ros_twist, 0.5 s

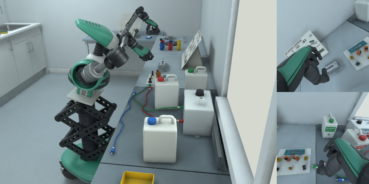R 423 76 1062, 14 44 -89, 92 -38 -5, 18, tips 17 24 106, 17 70 108, 6 43 75, -10 40 66, -21 39 59. L 419 440 1149, 0 0 -100, -100 -1 0, 18, tips 17 -24 106, 17 -70 108, 6 -44 74, -10 -40 66, -21 -39 59. Base. Camera 679 -1630 1600, -17 89 -41, 98 17 -2

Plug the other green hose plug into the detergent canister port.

right_twist: {linear: {x: 0.000, y: 0.000, z: 0.000}, angular: {x: 0.00, y: 0.00, z: 0.00}}
right_gripper: {position: 0.018}
right_thumb: {thumb_x: 0.000, thumb_y: 0.000, thumb_z: 0.000}
right_index: {index_x: 0.000, index_y: 0.000, index_z: 0.000}
right_middle: {middle_x: 0.000, middle_y: 0.000, middle_z: 0.000}
right_ring: {ring_x: 0.000, ring_y: 0.000, ring_z: 0.000}
right_little: {little_x: 0.000, little_y: 0.000, little_z: 0.000}
left_twist: {linear: {x: -0.001, y: 0.001, z: -0.001}, angular: {x: 0.00, y: 0.00, z: 0.00}}
left_gripper: {position: 0.018}
left_thumb: {thumb_x: 0.000, thumb_y: 0.000, thumb_z: 0.000}
left_index: {index_x: 0.000, index_y: 0.000, index_z: 0.000}
left_middle: {middle_x: 0.000, middle_y: 0.000, middle_z: 0.000}
left_ring: {ring_x: 0.000, ring_y: 0.000, ring_z: 0.000}
left_little: {little_x: 0.000, little_y: 0.000, little_z: 0.000}
cmd_vel: {linear: {x: -0.003, y: 0.034}, angular: {z: 0.017}}
